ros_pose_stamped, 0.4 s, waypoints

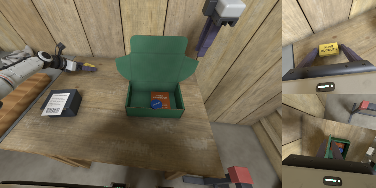R 570 -195 254, 12 0 -99, -99 -1 -12, 24. L 752 395 19, 70 -31 -64, -40 -92 0, 106. Base. Camera 147 5 479, 65 4 -76, 6 -100 0
right_pose: {position: {x: 0.5704, y: -0.1946, z: 0.2542}, orientation: {x: -0.709, y: 0.703, z: -0.043, w: 0.045}}
right_gripper: {position: 0.0238}
left_pose: {position: {x: 0.7516, y: 0.3946, z: 0.0187}, orientation: {x: 0.887, y: -0.186, z: 0.414, w: 0.089}}
left_gripper: {position: 0.1058}
base: {forward: 0.0000, left: 0.0000, turn_left: 0.000}

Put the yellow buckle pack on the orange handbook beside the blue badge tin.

left_pose: {position: {x: 0.7516, y: 0.3946, z: 0.0188}, orientation: {x: 0.887, y: -0.186, z: 0.414, w: 0.088}}
left_gripper: {position: 0.0813}
